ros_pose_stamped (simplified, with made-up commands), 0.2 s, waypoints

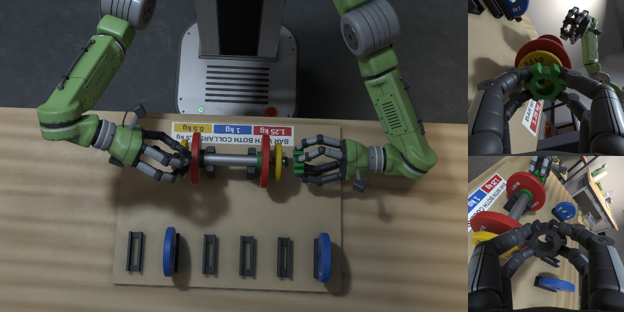R 517 -106 192, 19 88 -44, 68 21 71, 28, tips 18 -23 145, 18 21 145, -18 22 145, -18 -23 145. L 483 158 103, 5 -100 -8, -53 -9 84, 27, tips 18 21 146, 18 -22 146, -18 -25 146, -18 21 146. Base. Camera 768 19 1327, -23 -1 -97, -4 100 0
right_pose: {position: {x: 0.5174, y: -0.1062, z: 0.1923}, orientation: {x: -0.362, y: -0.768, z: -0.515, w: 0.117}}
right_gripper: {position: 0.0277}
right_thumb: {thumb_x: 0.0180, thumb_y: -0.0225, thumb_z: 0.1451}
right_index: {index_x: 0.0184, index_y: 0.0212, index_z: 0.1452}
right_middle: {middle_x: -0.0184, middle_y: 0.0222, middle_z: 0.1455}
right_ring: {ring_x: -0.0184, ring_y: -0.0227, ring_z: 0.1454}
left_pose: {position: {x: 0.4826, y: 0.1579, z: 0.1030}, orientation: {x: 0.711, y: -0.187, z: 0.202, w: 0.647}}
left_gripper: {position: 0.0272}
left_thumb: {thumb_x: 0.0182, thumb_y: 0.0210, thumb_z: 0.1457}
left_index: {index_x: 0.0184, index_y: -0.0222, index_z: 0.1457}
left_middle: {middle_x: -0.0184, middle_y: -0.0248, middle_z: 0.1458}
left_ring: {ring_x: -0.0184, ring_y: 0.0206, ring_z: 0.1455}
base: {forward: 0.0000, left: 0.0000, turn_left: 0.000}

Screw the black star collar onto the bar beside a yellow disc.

right_pose: {position: {x: 0.5077, y: -0.1418, z: 0.1669}, orientation: {x: -0.312, y: -0.753, z: -0.561, w: 0.140}}
right_gripper: {position: 0.0130}
right_thumb: {thumb_x: 0.0188, thumb_y: 0.0050, thumb_z: 0.1316}
right_index: {index_x: 0.0184, index_y: -0.0179, index_z: 0.1234}
right_middle: {middle_x: -0.0184, middle_y: -0.0186, middle_z: 0.1227}
right_ring: {ring_x: -0.0184, ring_y: 0.0173, ring_z: 0.1228}
left_pose: {position: {x: 0.4829, y: 0.1541, z: 0.0918}, orientation: {x: 0.690, y: -0.182, z: 0.190, w: 0.674}}
left_gripper: {position: 0.0124}
left_thumb: {thumb_x: 0.0192, thumb_y: -0.0080, thumb_z: 0.1317}
left_index: {index_x: 0.0164, index_y: 0.0199, index_z: 0.1217}
left_middle: {middle_x: -0.0204, middle_y: 0.0172, middle_z: 0.1228}
left_ring: {ring_x: -0.0204, ring_y: -0.0193, ring_z: 0.1226}
